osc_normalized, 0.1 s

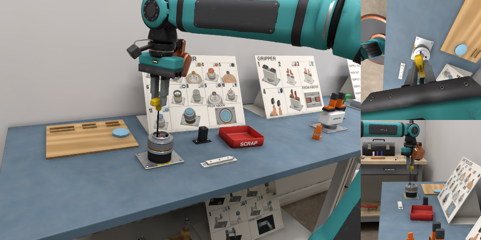R 479 165 1041, 0 0 -100, 90 43 0, 17. Camera -116 491 1258, 77 -52 -37, -53 -84 8

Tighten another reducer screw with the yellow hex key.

[-0.001, 0.000, 0.003, 0.007, -0.004, -0.321, 0.84]
